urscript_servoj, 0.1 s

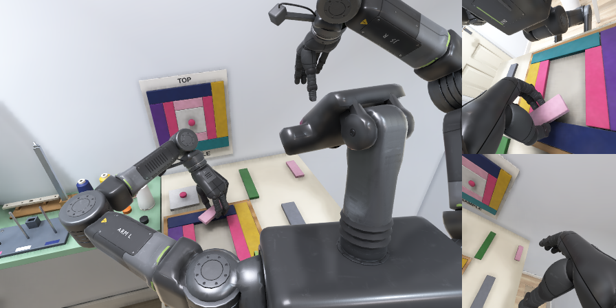R joints 145 12 -70 79 -88 112 -112, 438 -5 412, 0 0 -100, 100 0 0, 96, tips 15 -12 123, 21 106 124, 4 106 125, -13 107 122, -28 104 102. L joints 103 61 -84 101 129 -96 -91, 412 250 61, 3 -3 -100, 70 71 0, 30, tips 15 -24 124, 23 -68 125, 6 -69 125, -11 -42 56, -22 -42 51. Torso joints 152. Base. Camera -176 178 640, 84 1 -55, -3 -100 -7
servoj([2.5375, 0.2135, -1.2218, 1.3821, -1.5328, 1.9581, -1.9486]) # right
rq_move(0) # right
set_thumb([0.015, -0.012, 0.123]) # right
set_index([0.021, 0.106, 0.124]) # right
set_middle([0.004, 0.106, 0.125]) # right
set_ring([-0.013, 0.107, 0.122]) # right
set_little([-0.028, 0.104, 0.102]) # right
servoj([1.8017, 1.0627, -1.4693, 1.7692, 2.2528, -1.6672, -1.5822]) # left
rq_move(175) # left
set_thumb([0.015, -0.024, 0.124]) # left
set_index([0.023, -0.068, 0.125]) # left
set_middle([0.006, -0.069, 0.125]) # left
set_ring([-0.011, -0.042, 0.056]) # left
set_little([-0.022, -0.042, 0.051]) # left
set_torso([0.152])
set_base([0.000, 0.000, 0.0000])

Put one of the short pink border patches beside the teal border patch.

servoj([1.7891, 1.0760, -1.4521, 1.8608, 2.2624, -1.7257, -1.6573]) # left
rq_move(215) # left
set_thumb([0.016, -0.035, 0.122]) # left
set_index([0.023, -0.062, 0.123]) # left
set_middle([0.006, -0.064, 0.123]) # left
set_ring([-0.011, -0.043, 0.056]) # left
